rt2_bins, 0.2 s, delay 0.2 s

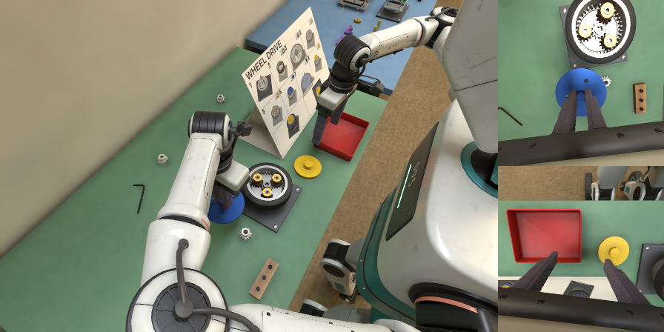R 340 -271 94, 0 0 -100, 17 98 0, 95. L 470 95 115, 0 0 -100, -100 5 0, 17. Base. Camera 254 344 730, 28 -49 -82, -86 -50 0

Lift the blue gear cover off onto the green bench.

0 128 128 128 128 128 128 66 136 144 101 128 128 128 254 128 128 128
